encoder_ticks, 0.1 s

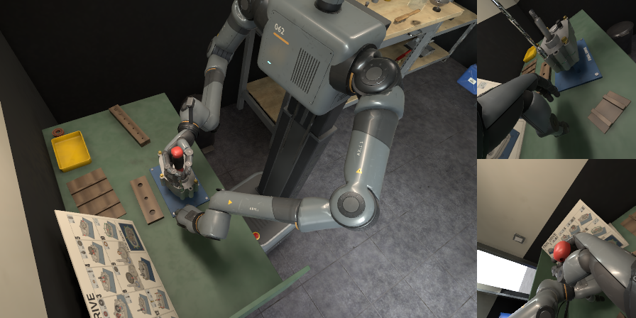R joints -1 33 -44 114 -21 -8 145, 497 24 1138, 19 98 2, 96 -18 -23, 3, tips 15 43 120, 25 63 121, 6 63 121, -16 84 121. L joints 52 47 -86 91 87 -26 -33, 513 70 880, 0 0 -100, -22 97 0, 58, tips 16 -9 124, 27 -84 125, 6 -84 125, -13 -40 67. Torso joints 843. Base. Camera 698 392 1807, -42 -39 -82, -77 63 10
2040,2421,1550,3342,1813,1952,3698,3,15,43,120,25,63,121,6,63,121,-16,84,121,2637,2579,1071,3078,3033,1747,1674,58,16,-9,124,27,-84,125,6,-84,125,-13,-40,67,843,0,0,2048

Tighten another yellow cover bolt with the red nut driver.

2244,2624,1412,3284,1970,2179,3739,33,13,22,124,26,71,123,6,71,123,-15,80,121,2637,2579,1072,3077,3037,1746,1670,58,17,-9,123,27,-84,125,6,-84,125,-13,-40,67,843,0,0,2048
